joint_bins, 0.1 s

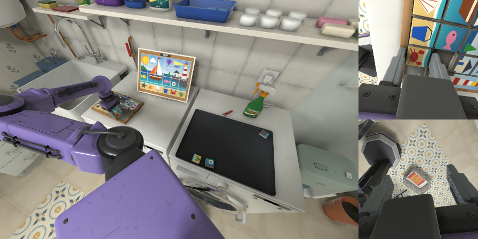R joints 151 -6 -92 82 77 -130 -37, 258 -561 464, 0 0 -100, 0 -100 0, 94. L joints 70 136 82 104 -59 -77 102, 125 669 30, -1 0 -100, 91 42 -1, 44. Torso joints 750. Base. Head 50 52. Camera 98 58 608, 39 47 -79, 77 -64 0

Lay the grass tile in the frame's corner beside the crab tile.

128 128 128 128 128 128 128 255 126 130 133 130 131 124 129 118 128 128 128 128 128 128
